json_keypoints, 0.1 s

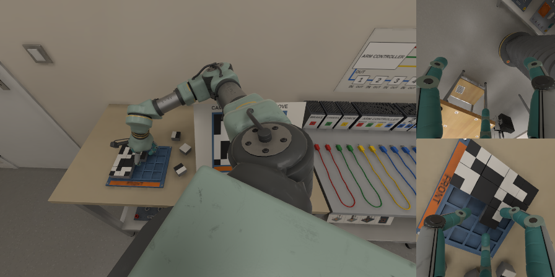R 510 -299 58, 25 11 -96, 45 -89 2, 60, tips 0 -38 147, 33 19 147, -33 19 147. L 354 383 407, 0 0 -100, 0 -100 0, 142, tips 0 82 147, 71 -41 147, -71 -41 147. Base. Head -62 50. Camera 62 -68 671, 30 -56 -77, -88 -48 0
{"right": {"points": [479.7, -312.1, 173.4, 491.7, -263.5, 57.3, 527.9, -334.9, 58.7], "thumb": [0.0, -38.0, 146.6], "index": [32.9, 19.1, 146.5], "middle": [-33.0, 19.3, 146.5]}, "left": {"points": [354.3, 383.5, 527.4, 354.0, 302.3, 407.5, 354.0, 464.4, 407.3], "thumb": [0.0, 82.0, 146.6], "index": [71.1, -41.1, 146.5], "middle": [-71.1, -41.0, 146.5]}, "base": [0.0, 0.0, 0.000], "head": [-1.074, 0.874]}

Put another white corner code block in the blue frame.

{"right": {"points": [479.9, -312.6, 196.1, 491.9, -264.0, 79.9, 528.1, -335.4, 81.4], "thumb": [0.0, -37.6, 146.7], "index": [33.1, 19.4, 146.4], "middle": [-33.6, 19.4, 146.3]}, "left": {"points": [354.1, 383.5, 527.5, 354.0, 302.4, 407.6, 354.0, 464.5, 407.4]}, "base": [0.1, 0.0, 0.000]}
